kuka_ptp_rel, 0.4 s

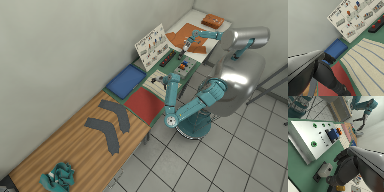R joints 51 59 -50 95 99 -62 -81, 498 -275 68, 31 3 -95, -8 100 0, 51, tips 15 14 125, 21 81 126, 4 80 126. L joints 35 55 -25 140 42 -96 52, 425 259 158, 0 0 -100, -100 0 0, 96, tips 15 12 123, 21 -106 124, 4 -106 125. Torso joints 286. Base. Camera 141 807 1064, 31 -37 -87, -78 -62 -1

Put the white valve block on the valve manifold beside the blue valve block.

R: PTP_REL {A1 -2.32, A2 -1.55, A3 -0.54, A4 -2.46, A5 -0.77, A6 2.05, A7 -2.72}
R: GRIP(37.8)
R: SET_thumb({thumb_x 0.2, thumb_y 4.3, thumb_z 0.0})
R: SET_index({index_x -0.1, index_y -6.5, index_z 0.0})
R: SET_middle({middle_x 0.1, middle_y -7.3, middle_z 0.0})
